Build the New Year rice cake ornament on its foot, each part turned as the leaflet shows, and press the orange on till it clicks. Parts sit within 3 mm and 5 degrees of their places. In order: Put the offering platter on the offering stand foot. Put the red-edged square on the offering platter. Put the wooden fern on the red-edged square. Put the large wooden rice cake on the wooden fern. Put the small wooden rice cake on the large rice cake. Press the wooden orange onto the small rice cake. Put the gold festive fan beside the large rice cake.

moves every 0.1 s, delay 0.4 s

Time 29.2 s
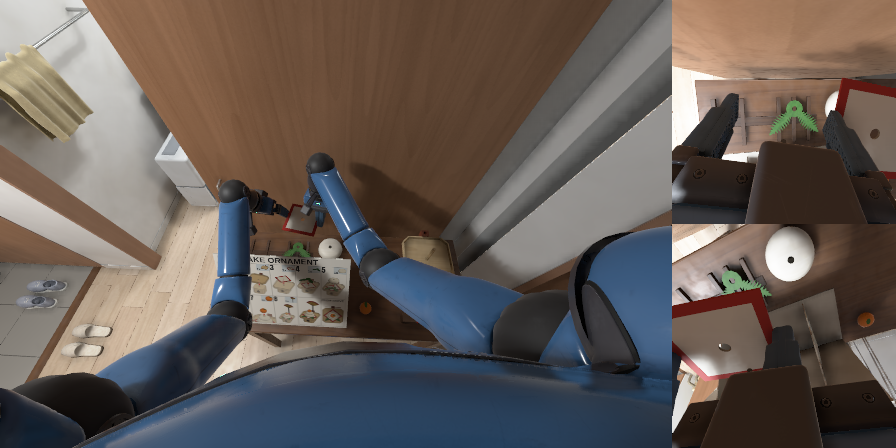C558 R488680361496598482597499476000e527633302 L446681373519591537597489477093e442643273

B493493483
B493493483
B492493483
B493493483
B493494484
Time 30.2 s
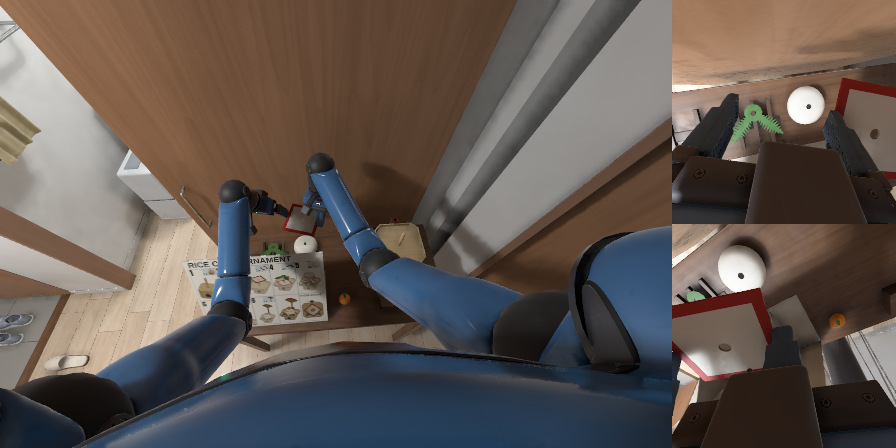C558 R488680361496598482597500476000e527633301 L446681374519591537597489477093e442643274

B497496491
B497496493
B497497494
B498499496
hold
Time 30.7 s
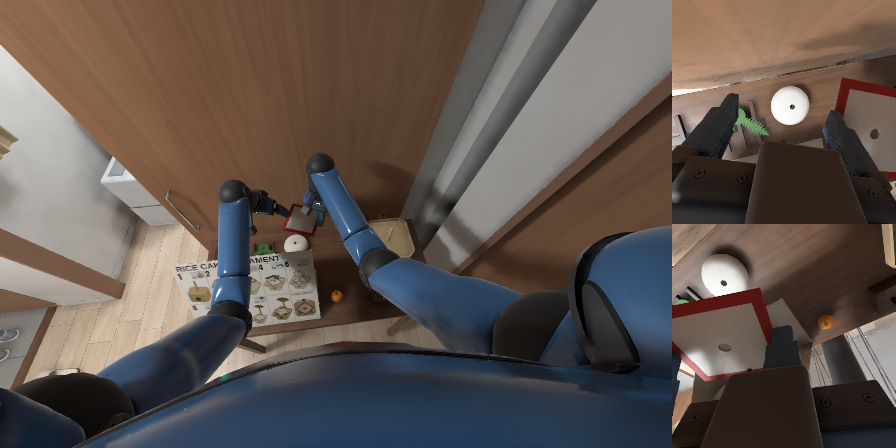C558 R488680361496598482597500476000e527633302 L446681374519591537597489477093e442643274

B500498495
B501491483
B501483467
R504499502500500501500 B501476452
B501471442
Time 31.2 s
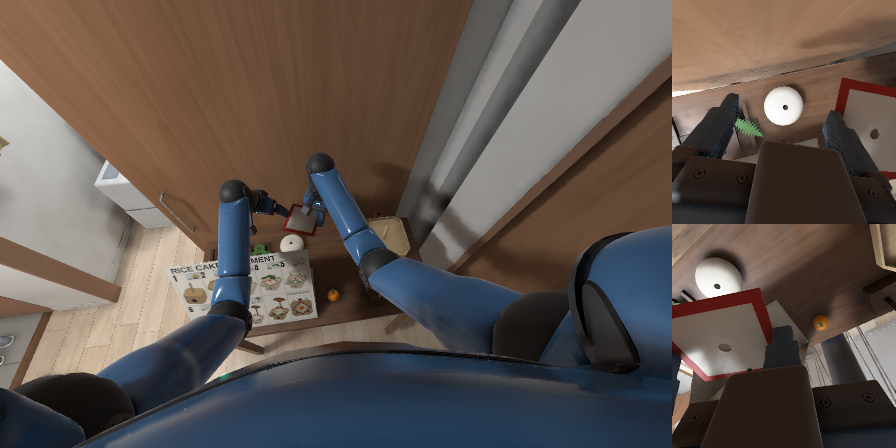C558 R488680361496598482597500476000e527633301 L446681374519591537597489477093e442643274

B501468437
B501469439
B501473446
B501480458
B500488474
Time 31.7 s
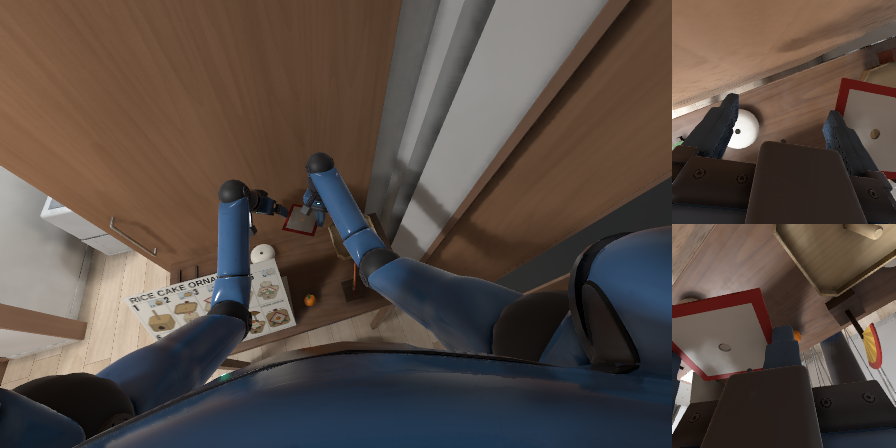C558 R488680360496598481597499476000e524633301 L446681373519591537597489477093e440643271

B500496490
hold
hold
hold
hold
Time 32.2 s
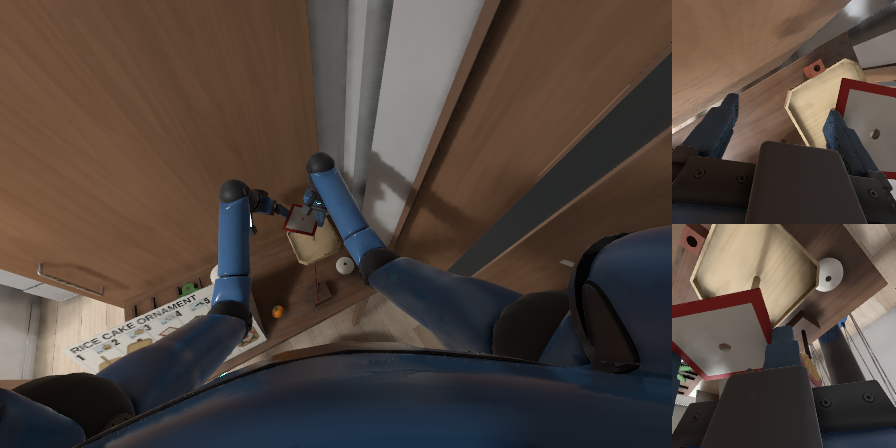C558 R487680361496598481597500476000e525633301 L445681373519591537597490477093e441643273

hold
hold
hold
hold
R499500500500500500500 L499500500500500500500
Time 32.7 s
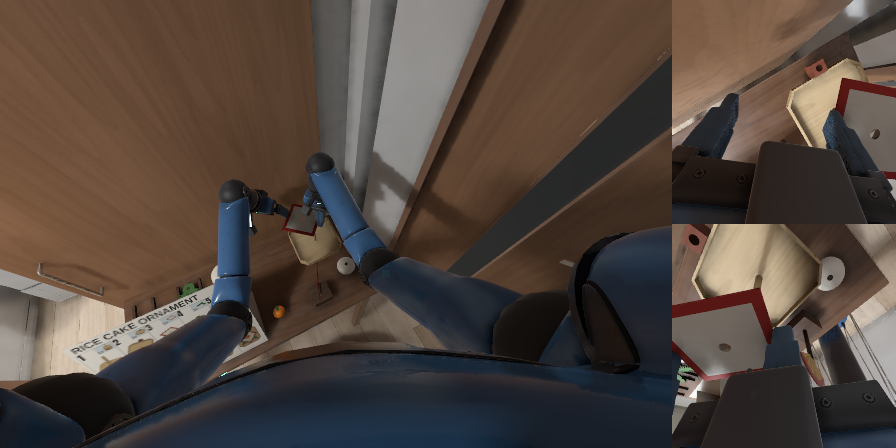C558 R488680361496598481597499476000e528633301 L446681373519591537597489477093e443643273

hold
L501499500
hold
R500499499
hold
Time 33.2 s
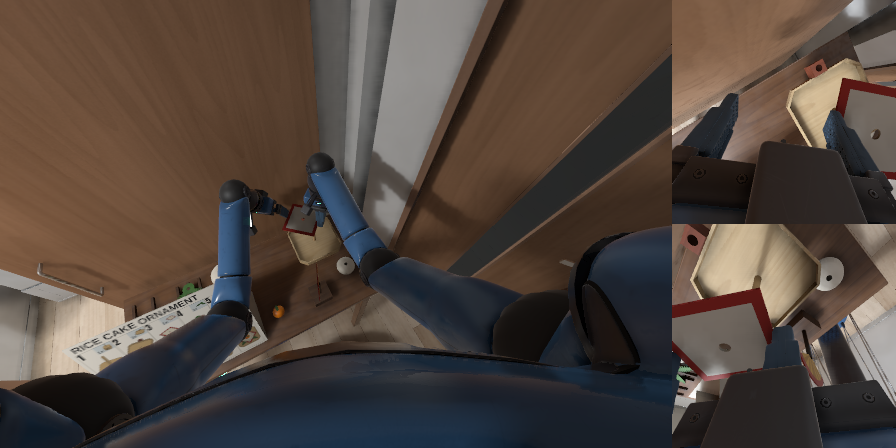C558 R489680361497598481597499476000e528633301 L446681374519591537597489477093e443643274

hold
R502503500500501500500 L503503500
R505507499 L506507501500501500500
R508514498500503500500 L510514502500503500500
R511520498500504500500 L513520503500504500500
